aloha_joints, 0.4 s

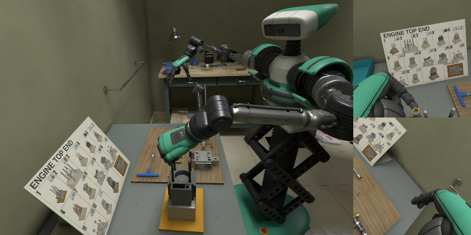R joints 92 68 -67 113 77 -78 35, 507 -245 321, 0 1 -100, 98 17 1, 96, tips 15 -13 123, 23 104 125, 6 106 125, -10 40 66, -22 39 59. L joints 96 63 -82 67 108 -61 12, 620 376 282, -3 -47 -88, -100 -3 5, 2, tips 15 -34 124, 16 -57 125, 7 -44 69, -10 -41 61, -22 -40 55. Torso joints 278. Base. Camera 656 871 646, -10 -89 -44, -99 13 -4
[1.679, 1.102, -1.428, 1.170, 1.888, -1.063, 0.201, 0.02, 0.015, -0.034, 0.124, 0.016, -0.057, 0.125, 0.007, -0.044, 0.069, -0.010, -0.041, 0.061, -0.022, -0.040, 0.055, 1.609, 1.186, -1.161, 1.970, 1.335, -1.365, 0.605, 1.00, 0.015, -0.013, 0.123, 0.023, 0.104, 0.125, 0.006, 0.106, 0.125, -0.010, 0.040, 0.066, -0.022, 0.039, 0.059, 0.278, 0.000, 0.000, 0.000]

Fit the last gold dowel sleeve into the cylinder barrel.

[1.659, 1.112, -1.427, 1.217, 1.883, -1.027, 0.233, 0.00, 0.016, -0.038, 0.123, 0.016, -0.053, 0.124, 0.007, -0.044, 0.069, -0.010, -0.041, 0.061, -0.022, -0.040, 0.055, 1.609, 1.186, -1.161, 1.971, 1.335, -1.367, 0.606, 1.00, 0.015, -0.012, 0.123, 0.023, 0.106, 0.125, 0.006, 0.106, 0.125, -0.010, 0.040, 0.066, -0.021, 0.039, 0.059, 0.278, 0.000, 0.000, 0.000]
